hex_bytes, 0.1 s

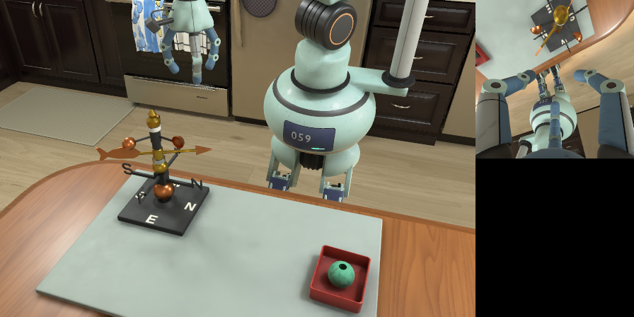R -97 372 840, 0 100 0, -23 0 97, 70, tips 0 -43 147, 37 21 147, -37 22 147. Base. Camera 720, 0 59 81, 100 1 0

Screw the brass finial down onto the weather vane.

done
